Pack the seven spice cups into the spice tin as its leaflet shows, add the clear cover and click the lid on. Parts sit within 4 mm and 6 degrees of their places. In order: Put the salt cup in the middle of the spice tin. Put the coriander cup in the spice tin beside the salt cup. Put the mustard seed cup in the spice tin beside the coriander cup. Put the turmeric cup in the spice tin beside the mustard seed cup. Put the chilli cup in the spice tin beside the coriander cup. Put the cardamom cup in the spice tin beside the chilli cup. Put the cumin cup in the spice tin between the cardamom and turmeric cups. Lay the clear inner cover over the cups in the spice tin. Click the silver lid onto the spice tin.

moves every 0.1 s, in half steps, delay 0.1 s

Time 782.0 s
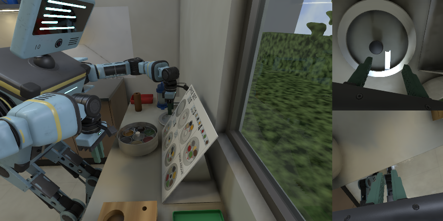C527 R435610366500600501482501402015e404545296 L504614466500600500482500402060e450560520

L521522527
L508508510
hold
hold
L500500500
L500502500
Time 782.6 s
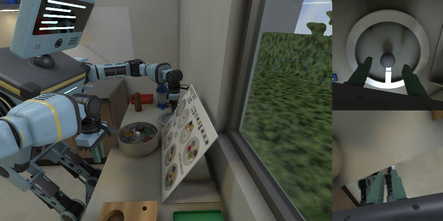C527 R435610365500600501482501402015e404545296 L508618471500600500482500402060e450563521

L500514498
L500528498
L502530498
L502526500e503504496
L500522500
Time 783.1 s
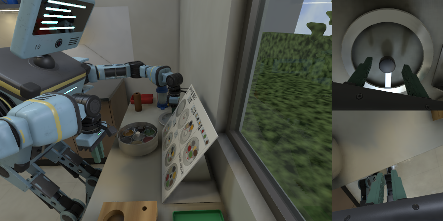C527 R435610366500600501482501402015e404545296 L509624470500600500482500402060e450565520

L500516500
L498510500
hold
hold
L500500500500500500460
hold
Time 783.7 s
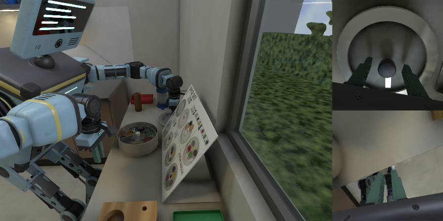C527 R435610366500600501482501402015e404545296 L509626470500600500482500402060e450566520

hold
hold
hold
hold
L500494500
L500474500
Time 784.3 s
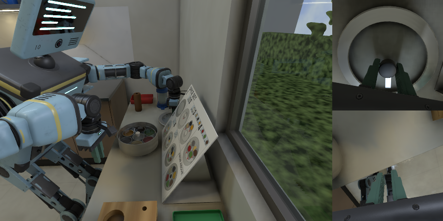C527 R435610366500600501482501402015e404545296 L509626470500600500482500402031e450566520

L502446500
L500418498
L500398498
L500390500e501448494
L494392499e496446497
